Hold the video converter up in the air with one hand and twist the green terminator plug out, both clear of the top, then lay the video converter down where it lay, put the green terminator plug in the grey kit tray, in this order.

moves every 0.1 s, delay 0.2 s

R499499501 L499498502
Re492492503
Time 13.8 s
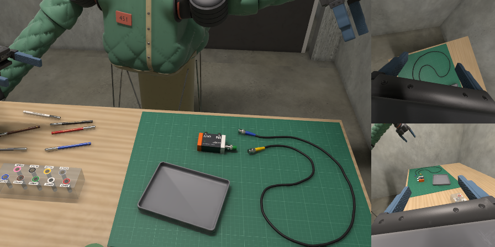C543 R403629427594507467469482407110e312717520 L593602421536573442439471426110e652604542

Re478480509
R499498502e470471513
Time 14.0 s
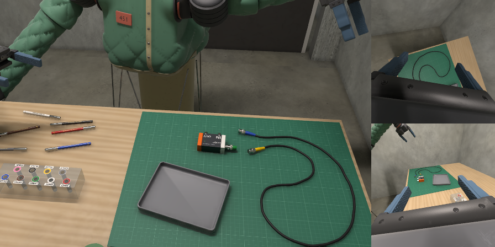C543 R403629427594507467469482407110e311717520 L593602421535573442439471426110e652604542

Re470469514
Re472468513
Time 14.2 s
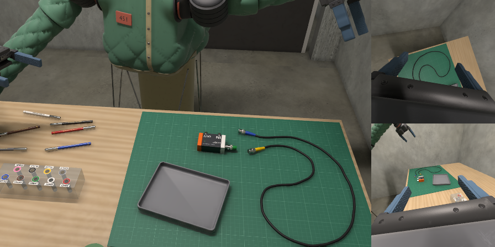C543 R403629427594507467469482407110e307713523 L593602421535573442439471426110e652604542

Re475468512 L500499501
R499499501e476467512
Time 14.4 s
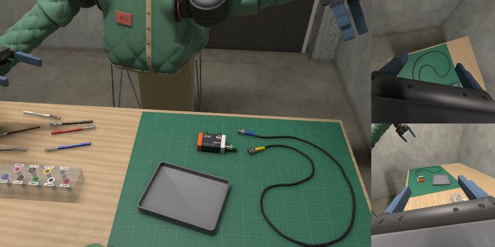C543 R403629428594507467469482407110e300706526 L593602422536573442439471426110e652604542

Re479468510
Re481469509
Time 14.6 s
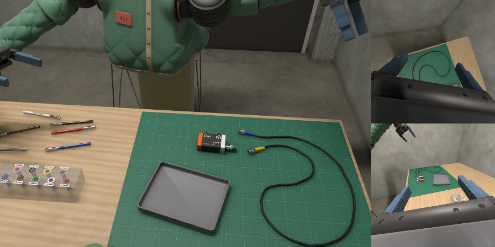C543 R403629427594507467469482407110e294699529 L593602421535573442439471426110e652605542

Re483469508
Re485471508
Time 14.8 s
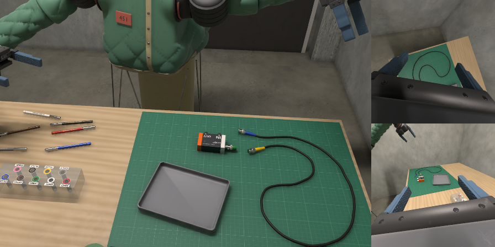C543 R403629427594507467469482407110e289692532 L593602421535573442439471426110e652604542

Re487471507
Re488472506
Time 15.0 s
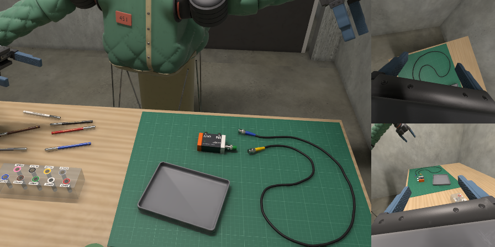C543 R403629427594507467469482407110e285685534 L593602421535573442439471426110e652605542

Re490472504
Re491474504
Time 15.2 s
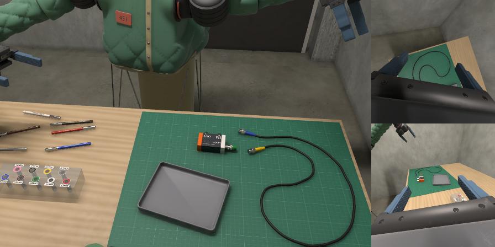C543 R403629427594507467469482407110e282678536 L593602421536573442439471426110e652604542

Re492475504 L499498501
Re494479503
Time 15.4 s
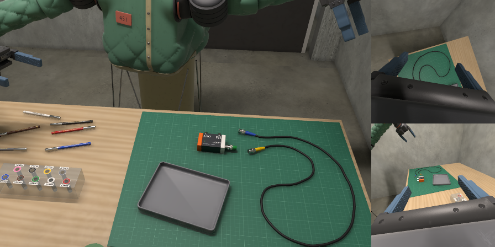C543 R403629427594507467469482407110e279672537 L593602421535573442439471426110e652605542

hold
hold
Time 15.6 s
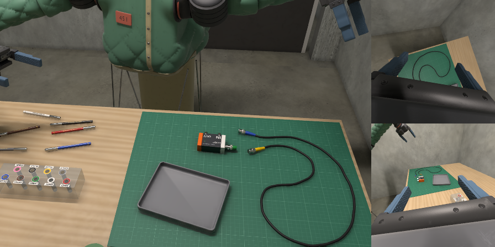C543 R403629427594507467469482407110e277666539 L593602421535573442439471426110e652605542

R501500501500500500460 L499499500500501499460
R509502501501500501500 L495501493499505497460
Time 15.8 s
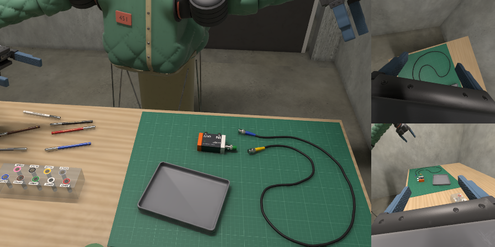C543 R403629427594507467469482407110e277663539 L593602421535573442439471426110e652604542

R519506500501499503500 L491504484499510494460
R528509499502499504500 L489505479499514492460
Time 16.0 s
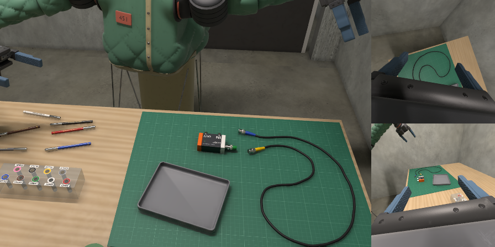C543 R404629427594507467469483407102e277663539 L593602421535573441438471427110e652604542

R533511499503499505500e506487474 L487506477498516491460
R534510500503499506500e506483473 L486506479498515491467
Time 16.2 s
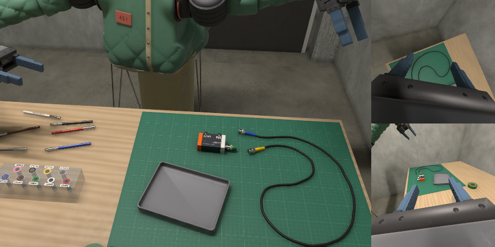C543 R409631427594510468470483406070e277662536 L591604416534571438430474433076e653605539

R533510500502499506500e507483472 L486506481498515490500
R533511500502499505500 L485506481498515490500
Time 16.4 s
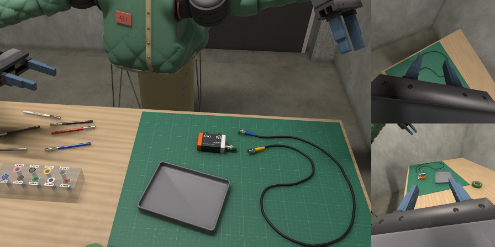C543 R417634426594515469472484405070e279660530 L588605411531568433421479442037e653606536

R534511500503499505500 L484506480497515490500
R534511499503499505500 L484505481497514490500
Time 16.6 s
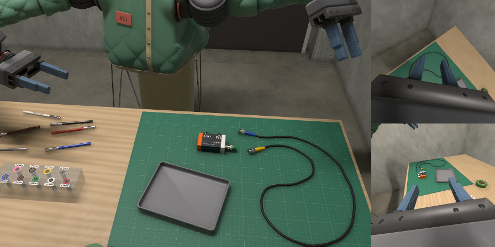C543 R424637426594519470473484405070e280656525 L585607407528565429414485452035e653607533

R534511500503499506500 L484506483498514490500
R534510500503499506500 L483506484498514490500
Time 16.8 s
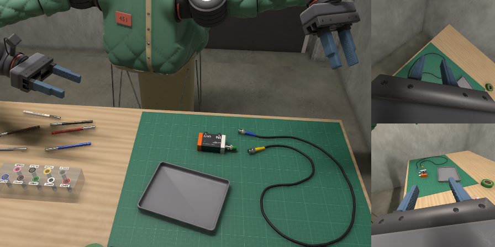C543 R432639425593523472474486404070e282652518 L582609402525561425408490462035e653609530

R534510500502499505500 L483506485497514490500
R534511500502499505500 L482506485496515490500
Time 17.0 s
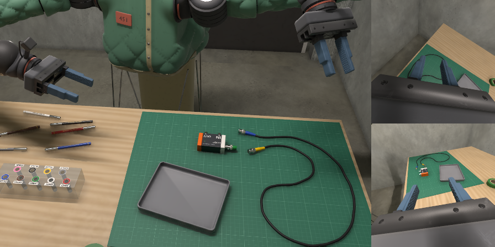C543 R439642425592528473476487404070e285649511 L578611398522559422404497472035e653610527

R534511500503499506500e520478467 L482506486496515489500
R534511499503499506500e523475466 L482506486497514489500
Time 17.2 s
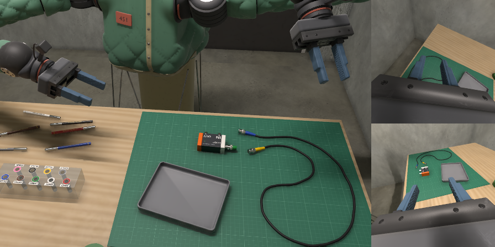C543 R447645425591531474477488403070e289645505 L574612394518556419402504482035e653611525

R534511499503500505500e525480466 L482507487497513489500
R534511499503500505500e527483467 L481507488496514489500
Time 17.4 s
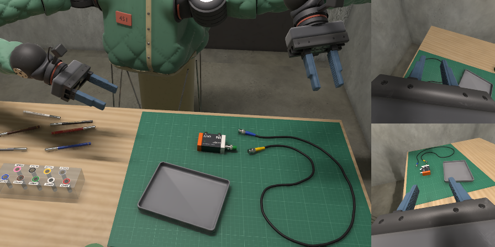C543 R455647424590536476479489403070e293640498 L571614391513552416401513492035e653611523

R534510500502499506500 L480506489495514489500
R533511501502499506500 L480506491495513489500
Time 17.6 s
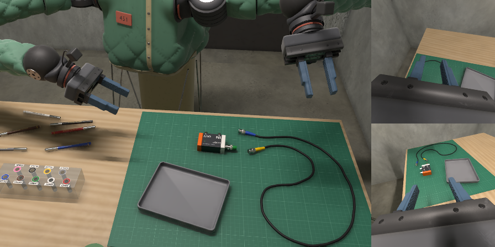C543 R462650424589540477479491403070e298635491 L567616387509550414402521502035e652612520

R534511500503499505500 L479507492496513489500
R534510499503499505500 L479507492496513489500
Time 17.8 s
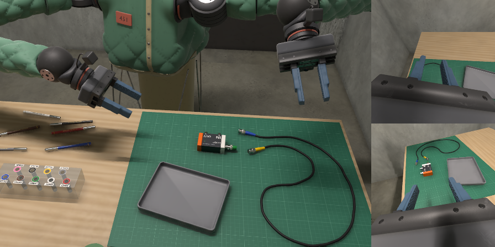C543 R470653423587544479481491402070e304631484 L563618385504546411405529511035e652613518

R533510500503499505500e535487471 L480507492495513489500
R534511500502499505500 L479507493495513489500
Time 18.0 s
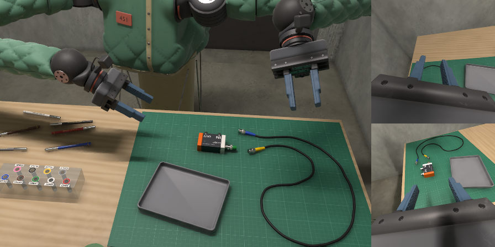C543 R477656423586548481482493402070e310628478 L558620383499543410409537519035e652615515

R534510500502499505500 L479507495494513489500
R533510500503499506500 L478507496494513489500
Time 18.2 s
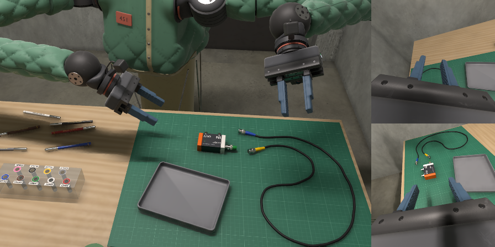C543 R485658422584552482483495402070e317625472 L554622380494540409415546526035e652616513

R534510500503499506500 L478508496494513489500
R533511500502499505500 L478508497494513489500
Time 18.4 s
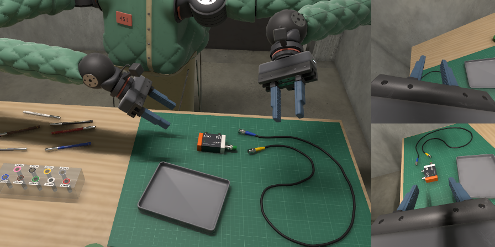C543 R493661422582555484484496401070e325622466 L550624379488537408422554532035e652617511

R532510500502499505500e537496479 L478508498494512489500
R528508499502500504500e535495482 L479507499494512489500
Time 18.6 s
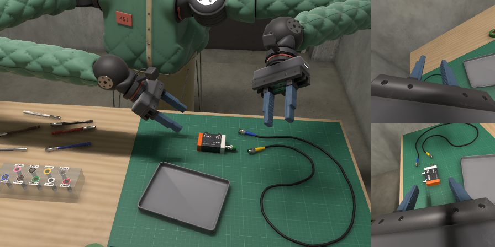C543 R500664422579559486485497401070e332620461 L545626378482535408430562536035e651619509

R524506500502500503500 L482506499494511491500
R514504501501500502500 L488503501496506495500
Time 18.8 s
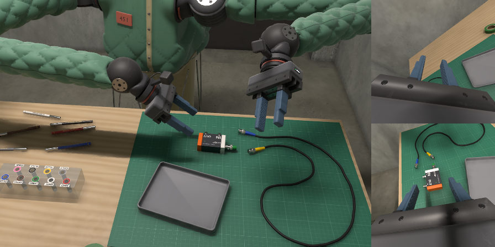C543 R507666421577562488486499401070e340619457 L540628377477532408439569540035e651620507

hold
hold
